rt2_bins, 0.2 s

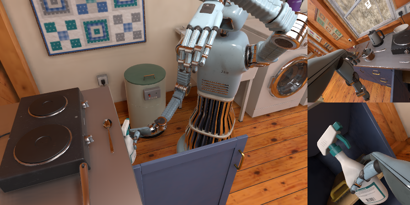R 512 -354 593, 93 24 -26, 25 -97 0, 57, tips 16 44 128, 25 116 128, 6 118 128, -12 118 123, -28 116 106. L 599 5 1236, 0 0 -100, -100 0 0, 108, tips 16 -23 126, 25 -155 127, 6 -155 127, -11 -156 122, -28 -156 103. Camera 1170 177 1512, -70 -38 -60, -46 89 -3

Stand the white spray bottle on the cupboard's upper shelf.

0 147 111 127 128 128 121 157 128 128 128 128 128 128 128 128 128 128 128 128 128 128 128 128 128 128 128 128 128 0 128 128 128 128 128 128 128 128 128 128 128 128 128 128 128
